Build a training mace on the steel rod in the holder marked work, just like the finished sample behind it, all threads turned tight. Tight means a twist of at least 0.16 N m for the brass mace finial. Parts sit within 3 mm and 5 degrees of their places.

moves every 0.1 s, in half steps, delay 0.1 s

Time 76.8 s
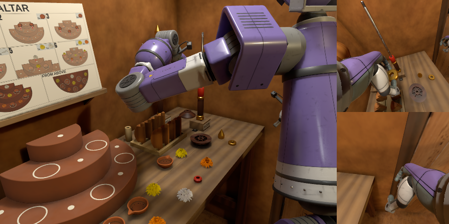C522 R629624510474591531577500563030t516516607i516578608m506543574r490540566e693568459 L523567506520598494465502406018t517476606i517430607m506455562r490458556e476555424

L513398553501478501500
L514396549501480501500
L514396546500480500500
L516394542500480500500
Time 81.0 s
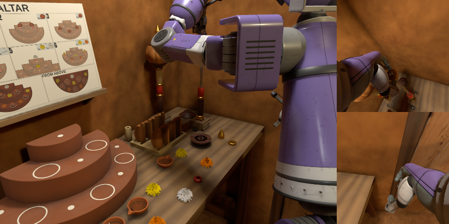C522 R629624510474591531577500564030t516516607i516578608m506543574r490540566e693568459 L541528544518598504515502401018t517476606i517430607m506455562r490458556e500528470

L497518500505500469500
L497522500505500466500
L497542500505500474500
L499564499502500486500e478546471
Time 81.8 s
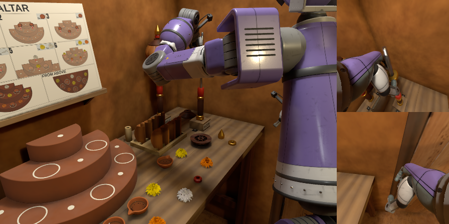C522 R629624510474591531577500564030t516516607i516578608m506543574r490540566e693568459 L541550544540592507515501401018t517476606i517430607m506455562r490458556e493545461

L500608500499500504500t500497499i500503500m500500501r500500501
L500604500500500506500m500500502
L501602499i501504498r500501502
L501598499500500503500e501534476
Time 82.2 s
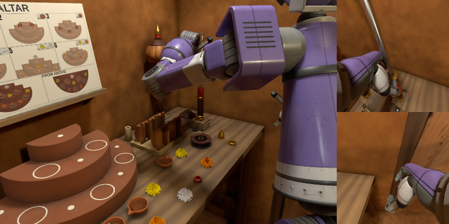C522 R629624510474591531577500564030t516516607i516578608m506543574r490540566e693568459 L541576544537593507515502401019t517476606i517429609m506455564r490458557e493558453

L500572500
L500550500t501496499i501505499
L500524500i501506498r500499499
L500508500t501495498m500500499
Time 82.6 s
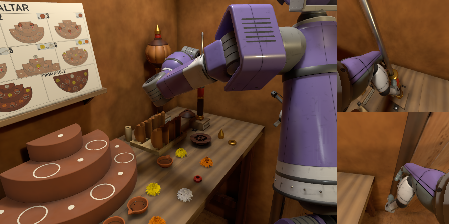C522 R629624510474591531577500564030t516516607i516578608m506543574r490540566e693568459 L541587544536593507515502401019t517476606i517430608m506455564r489458558e493561451

Lt501494498i501507498
Lt501493498r500500499
Lt500494498i500506498
L500500500t500498499i500502499
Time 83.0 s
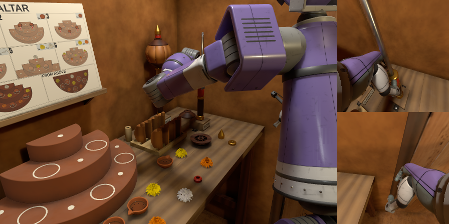C522 R629624510474591531577500564030t516516607i516578608m506543574r490540566e693568459 L541588544536593507515502401019t518476606i517430608m506455563r489457556e493561451

L500502500t500501500i500499500r500500501
Lt500502500i500499500
Lt499503500i500498500
Lt500503500i500498500
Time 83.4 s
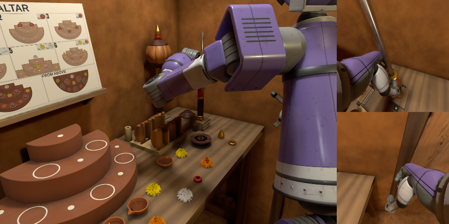C522 R629624510474591531577500564030t516516607i516578608m506543574r490540566e693568459 L541588544536593507515502401021t517478606i517428608m506455563r489457557e493561451

Lt499505501i500494500m500500502r500501501
Lt499505501i499494499m500501505r500502504
Li499496500m500500506r500501505
Lt501504505i499495506m500500504
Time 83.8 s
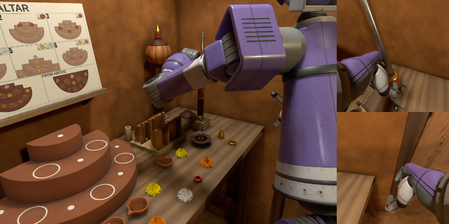C522 R629624510474591531577500564030t516516607i516578608m506543574r490540566e693568459 L541588544536593507515502401029t516483607i516422608m506456567r490459560e493561451

Lt501510513i498487514m500500503
Lt500519516i499479515m500501504r500501502
Lt499523511i500481509m500501504r501501503
Lt501518503r501501503
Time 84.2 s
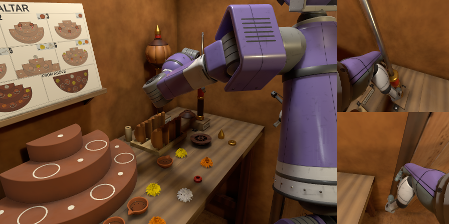C522 R629624510474591531577500564030t516516607i516578608m506543574r490540566e693568459 L541588544536593507515502401054t517498622i514402624m506456572r490459563e493561451

Lt499508499i501495499
Lt498504499m500500501r500500501
hold
Lt499499500i500501500
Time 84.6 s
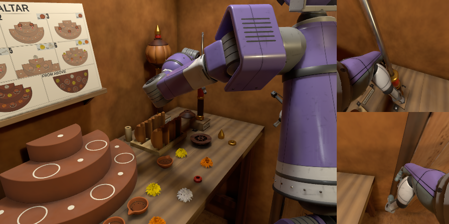C522 R629624510474591531577500564030t516516607i516578608m506543574r490540566e693568459 L541588544536593507515502401070t515512623i515397625m506457574r490460566e493561451

L486494498t500488502i500506501
L467484494t500487501i500510500
L444476489t500486500i500507499
L423472483500498500500t500489500i500505499
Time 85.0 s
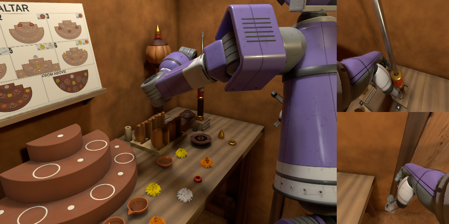C522 R629624510474591531577500564030t516516607i516578608m506543574r490540566e693568458 L535585542536593507515502401051t515499624i515409626m506457574r490460566e490559448

L414492469500488497500t500488500i500507499
L415522453501478496500t500493500i500511500
L415542445501472496500t500495500i500510500
L412542448500472497500t500497500i500505500e459484421
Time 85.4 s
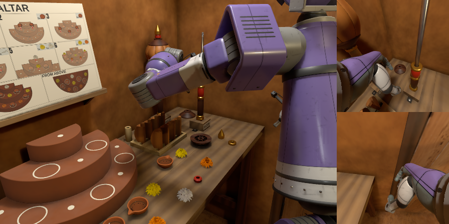C522 R629624510474591531577500564030t516516607i516578608m506543574r490540566e693568458 L519586536537592512526502403036t515488624i515418625m506457574r490460566e483558439

L405540452499470499500t500497500i500503500e464474428
L407534456497470500500t500501500
L405532458499472501500t500496500i500506500m500500499r500500499
L402530458499472501500t500498500i499500500m500499500r500500501
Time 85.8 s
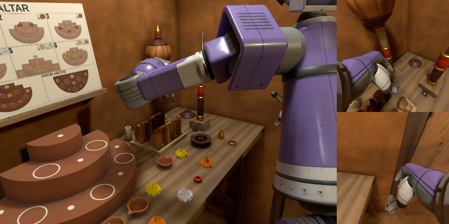C522 R629624510474591531577500564030t516516607i516578608m506543574r490540566e693568459 L499594526534592519546501411032t515487624i515422626m506457574r490460566e475553423

L401528459499472501500t500495500i500503500m500500499r500501500
L401526462499472501500t500501500i500497500m500500501r500500501
L400526464499472501500t500501500
L398526462499470501500
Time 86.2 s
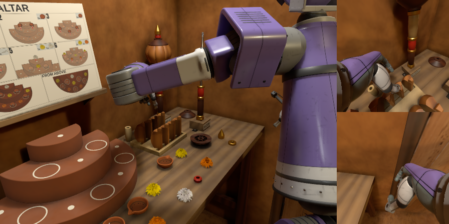C522 R629624510474591531577500564030t516516607i516578608m506543574r490540566e693568458 L478600518529592525563501422029t515484624i515423626m506456574r490460566e471547413

L400526464497472500500
L400528467497472500500
L420538474500478500500
L447556483500484500500
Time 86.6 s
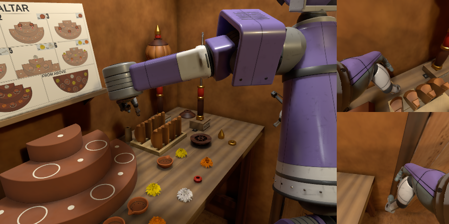C522 R629624510474591531577500564030t516516607i516578608m506543574r490540566e693568458 L457606511524593529577500437031t515485624i515422626m506456575r490460566e470542409

L476562491499492501500
L491558497e509532511
L497538500
L500516500
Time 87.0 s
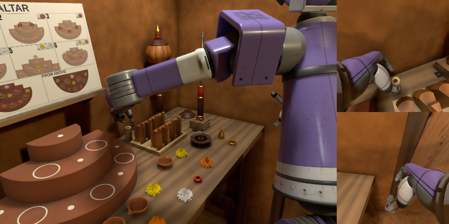C522 R629624510474591531577500564030t516516607i516578608m506543574r490540566e693568459 L452618509522593530580500441031t515485624i515422626m506456575r490460566e471548410

hold
hold
L500500500
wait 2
L500514500t500496500i500504500
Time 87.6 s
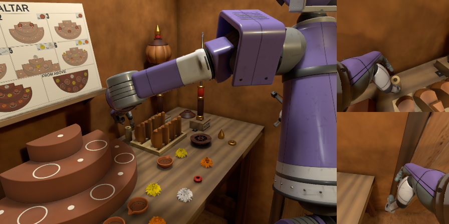C522 R629624510474591531577500564030t516516607i516578608m506543574r490540566e693568459 L452619509522593530581500441031t515485624i515422626m506456575r490460566e472549410

L499528501t500497500m500500499r500500499
L499538501t501492499i501508499m500500498r500500498
L500538503t500499500i500502500m500500499r500501500
L500536500t500495499i500506499r500500499
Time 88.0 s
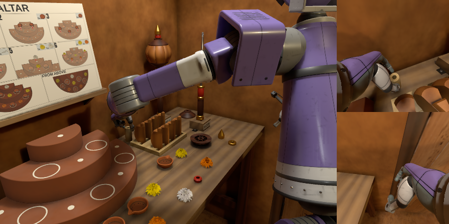C522 R629624510474591531577500564030t516516607i516578608m506543574r490540566e693568459 L451625510522593530580500441022t516479624i516428625m506456573r490460565e473552411

L500528500t499501500i499498500m500500501r500500501
L500516500
hold
hold
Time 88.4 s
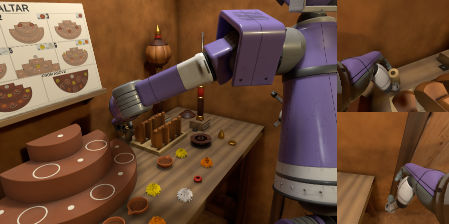C522 R629624510474591531577500564030t516516607i516578608m506543574r490540566e693568459 L452629510522593530580500441023t515480624i515426625m506456574r490460566e475557412

hold
L500502500t500495500i500505500
Lt500490500i500511500
Lt500498500i500502500
Lt501494499i501506499m500500498r500500498
Lt501488497i502511497m500500497r500500497
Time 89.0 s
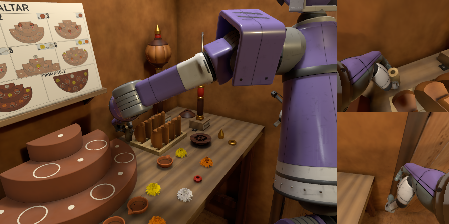C522 R629624510474591531577500564030t516516607i516578608m506543574r490540566e693568459 L452630510522593530581500441016t515475624i515431626m506456574r490460566e475557412

Lt501485496i502514496m500500497
Lt501485496i502515496m500500497r500500497
Lm500500497r500500497
L500496500m500500497
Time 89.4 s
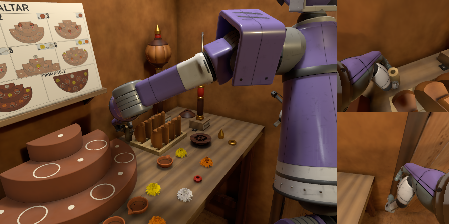C522 R629624510474591531577500564030t516516607i516578608m506543574r490540566e693568459 L452630510522593530581500441014t515473624i516432625m506456570r490460562e475557412

L500476500m500500497r500500497
L501452501
L507422501m500500497r500499497
L517404502501502499500
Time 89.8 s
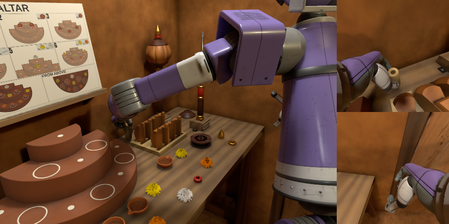C522 R629624510474591531577500564030t516516607i516578608m506543574r490540566e693568459 L452625510522593530581500441014t515473624i516432625m507456567r490460559e474554411

L534394510501508499500m500500497r500499498
L553404514500512500500
L567412519500514500500
L574422520499516499500m500499499r499499499
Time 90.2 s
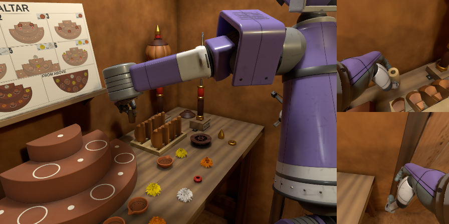C522 R629624510474591531577500563030t516516607i516578608m506543574r490540566e693568459 L459604512523593530578501437014t515473624i516432625m507456564r490458557e470542408

L579420524499518499500
L577418523500516500500
L574416523500516500500
L572416523499518499500e504508531
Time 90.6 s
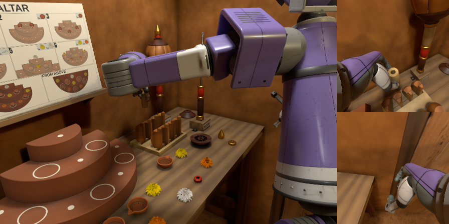C522 R629624510474591531577500563030t516516607i516578608m506543574r490540566e693568459 L477585516526593526569501428015t515473624i516432625m506455563r489458556e470540411

L572414523499518499500
L569412523500518500500
L566410523500518500500
L563410523501516499500
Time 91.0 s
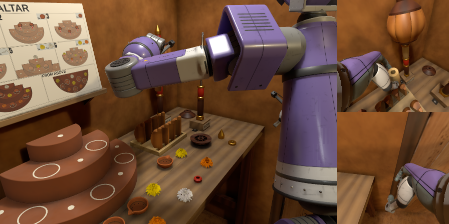C522 R629624510474591531577500563030t516516607i516578608m506543574r490540566e693568459 L491567521529593522560500420015t515473624i516432625m506455563r489458556e472543422

L563408523501516499500
L560408523500516500500
L557404524500518500500
L556402522500518500500
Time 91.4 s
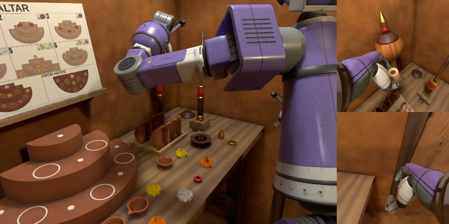C522 R629624510474591531577500563030t516516607i516578608m506543574r490540566e693568459 L503550525532593520551501414015t515473624i516432625m506455563r489458556e475543433

L552402521500516500500
L547402522500516500500
L545400523500516500500
L542398523500516500500
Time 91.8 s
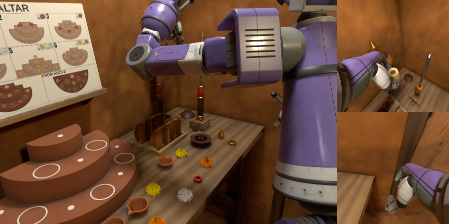C522 R629624510474591531577500563030t516516607i516578608m506543574r490540566e693568459 L514529529534593515540500408015t515473624i516432625m506455563r489458556e482536450

L535398521500516500500
L532404522500516500500
L543428530500516500500t502486496r500499500
L559458536501516501500e545452537
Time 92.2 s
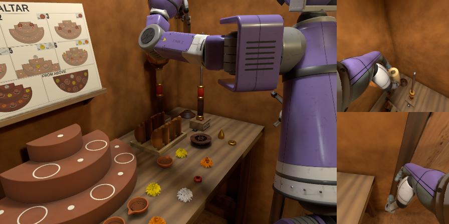C522 R629624510474591531577500563030t516516607i516578608m506543574r490540566e693568459 L522507534536593510528500404015t515473624i516432625m506455563r489458556e492522463

L572484543503516500500
L574504541501514499500
L553522531501508499500
L527534517500504500500
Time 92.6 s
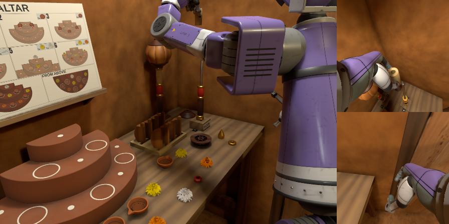C522 R629624510474591531577500563030t516516607i516578608m506543574r490540566e693568459 L536503542537593506517500401015t516473624i516432625m506455563r489457556e502515470

L510526507
hold
hold
hold
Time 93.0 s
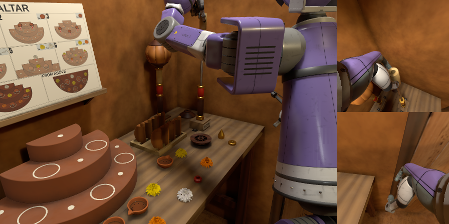C522 R629624510474591531577500564030t516516607i516578608m506543574r490540566e693568459 L540507544537593505515500401015t516473624i516432625m506455563r489457556e503518472

hold
hold
L499504499503500500500
L497508497504500501500
L497512497504500501500
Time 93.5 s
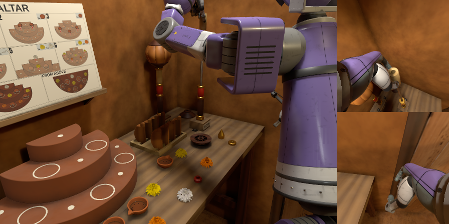C522 R629624510474591531577500564030t516516607i516578608m506543574r490540566e693568459 L540508544537593507515501401015t516473624i516432625m506455563r489457556e503519471

L499510499
L499510499
L500512500
L500512500
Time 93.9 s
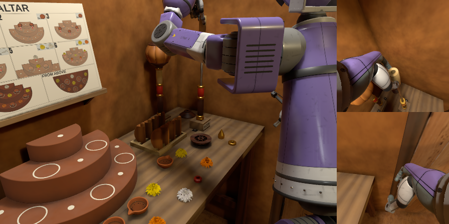C522 R629624510474591531577500564030t516516607i516578608m506543574r490540566e693568459 L540510543536593508515503401015t516473624i516432625m506455563r489457556e501521471

L500510500
L500510500
L500512500
L500512500
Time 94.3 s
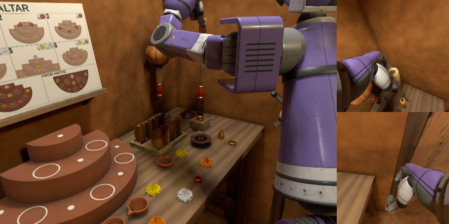C522 R629624510474591531577500564030t516516607i516578608m506543574r490540566e693568459 L540513544536593508515503401015t516473624i516432625m506455563r489457556e501523470

L500512500
L500510500
L500510500
hold
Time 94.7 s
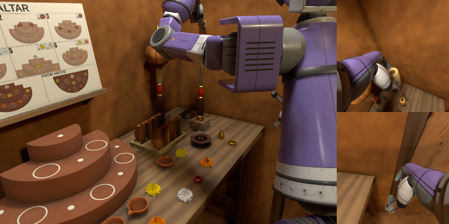C522 R629624510474591531577500564030t516516607i516578608m506543574r490540566e693568459 L540515544536593508515503401015t516473624i516432625m506455563r489457556e500525470

hold
hold
L500524500
L500550500
